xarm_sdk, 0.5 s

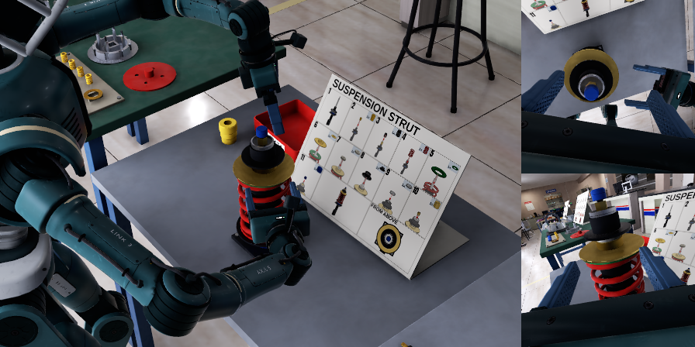R 486 -102 972, 13 99 1, 99 -13 0, 80. L 524 -19 1102, 17 -11 -98, -17 -98 8, 110. Base. Camera 148 -1304 2022, 20 75 -63, 96 -29 -4
right.set_servo_cartesian([486.5, -101.6, 971.6, 36.1, -89.6, -133.7])
right.set_gripper_position(618)
left.set_servo_cartesian([523.7, -19.5, 1101.7, 175.1, -10.5, -8.8])
left.set_gripper_position(850)
base.move(0.0, 0.0, 0.0)

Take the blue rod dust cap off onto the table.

right.set_servo_cartesian([486.5, -101.9, 971.5, 36.4, -89.6, -134.0])
left.set_servo_cartesian([503.9, 3.9, 1100.9, 180.0, -0.9, -10.0])
